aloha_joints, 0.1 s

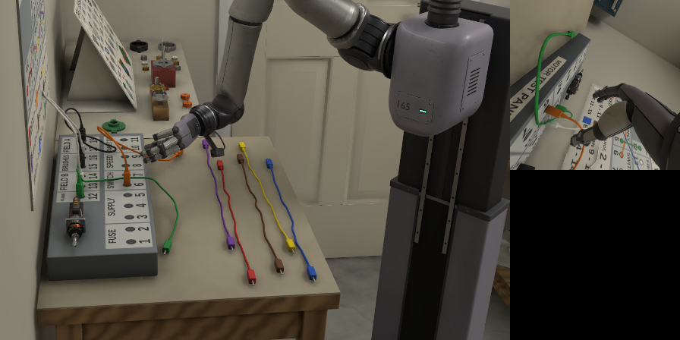R joints 133 20 -25 122 -27 76 -59, 509 -368 1005, 69 -63 -36, 72 67 21, 75, tips 12 -4 105, 20 83 105, 5 85 105, -8 34 55. Torso joints 817. Base. Camera 1588 753 1700, -71 -56 -42, -64 77 5
[2.316, 0.356, -0.436, 2.132, -0.467, 1.335, -1.027, 0.94, 0.012, -0.004, 0.105, 0.020, 0.083, 0.105, 0.005, 0.085, 0.105, -0.008, 0.034, 0.055, 0.817, 0.000, 0.000, 0.000]

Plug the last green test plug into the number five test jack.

[2.468, 0.333, -0.327, 2.211, -0.244, 1.159, -0.928, 0.97, 0.012, -0.006, 0.105, 0.020, 0.085, 0.106, 0.005, 0.086, 0.105, -0.008, 0.034, 0.055, 0.817, 0.000, 0.000, 0.000]
